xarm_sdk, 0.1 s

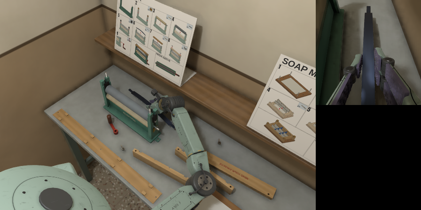R 677 545 873, -8 73 -68, 98 18 9, 22. Base. Camera 229 -256 1911, 34 56 -75, 84 -54 -2
arm.set_servo_cartesian([676.7, 545.0, 873.0, 172.8, -46.8, 105.8])
arm.set_gripper_position(153)
base.move(0.0, 0.0, 0.0)

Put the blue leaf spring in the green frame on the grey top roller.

arm.set_servo_cartesian([680.7, 515.0, 894.6, 171.2, -47.7, 105.9])
arm.set_gripper_position(0)
base.move(0.0, 0.1, 0.0)
